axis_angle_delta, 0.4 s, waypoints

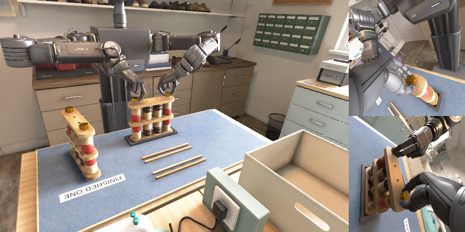R 425 -71 213, 20 -9 -98, 71 70 8, 19, tips 11 23 104, 19 53 105, 7 57 105, -8 36 47, -18 35 42. L 430 73 218, -15 5 -99, 56 83 -4, 21, tips 12 -20 104, 20 -55 105, 6 -53 105, -8 -36 47, -18 -35 43. Base. Camera 1161 -348 526, -75 48 -45, 51 86 5

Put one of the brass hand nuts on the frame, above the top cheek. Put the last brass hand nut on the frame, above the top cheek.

right position: 0.2 0.5 0.0; rotation: 0.01 -0.02 -1.00 37.5; gripper: 0.3; thumb: 0.4 1.3 -0.4; index: -0.1 -0.9 -0.3; middle: -0.1 -0.9 -0.3; ring: 0.0 0.0 0.0; little: 0.0 0.0 0.0
left position: -0.1 0.0 -0.1; rotation: 0.03 0.02 -1.00 12.5; gripper: 0.5; thumb: 0.1 -1.3 -0.3; index: -0.2 1.0 -0.3; middle: -0.1 0.5 -0.2; ring: 0.0 0.1 0.1; little: 0.0 0.0 0.0
base: 0.0 0.0 0.0
